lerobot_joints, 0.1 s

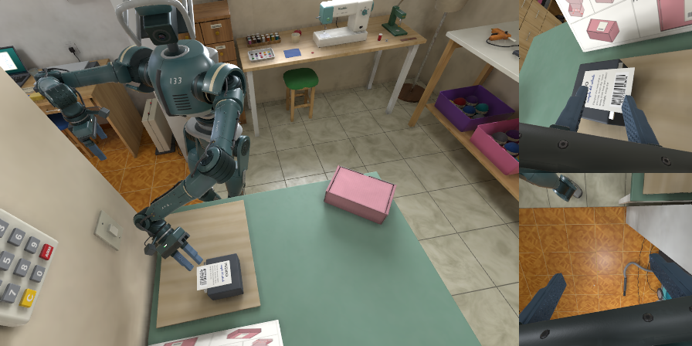R joints 98 39 -79 113 -77 102 116, 389 -130 1139, -1 0 -100, 64 77 0, 110. L joints 85 28 -117 76 53 -99 81, 545 345 938, 13 80 -58, 47 -56 -68, 46. Torso joints 466. Base. Camera 651 722 1727, -52 -36 -78, -48 87 -8
{"right_j1.pos": 97.8, "right_j2.pos": 39.0, "right_j3.pos": -78.7, "right_j4.pos": 113.2, "right_j5.pos": -77.5, "right_j6.pos": 102.4, "right_j7.pos": 116.1, "right_grip.pos": 100, "left_j1.pos": 84.7, "left_j2.pos": 28.4, "left_j3.pos": -116.9, "left_j4.pos": 76.3, "left_j5.pos": 52.8, "left_j6.pos": -99.3, "left_j7.pos": 80.7, "left_grip.pos": 42, "t1.pos": 466.3, "forward.pos": 0.0, "left.pos": 0.0, "turn_left.pos": 0.0}

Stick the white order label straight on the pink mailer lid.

{"right_j1.pos": 97.7, "right_j2.pos": 39.1, "right_j3.pos": -78.7, "right_j4.pos": 113.1, "right_j5.pos": -77.5, "right_j6.pos": 102.4, "right_j7.pos": 116.0, "right_grip.pos": 100, "left_j1.pos": 84.6, "left_j2.pos": 28.2, "left_j3.pos": -117.0, "left_j4.pos": 75.9, "left_j5.pos": 52.4, "left_j6.pos": -98.9, "left_j7.pos": 80.7, "left_grip.pos": 42, "t1.pos": 466.4, "forward.pos": 0.0, "left.pos": 0.0, "turn_left.pos": 0.0}
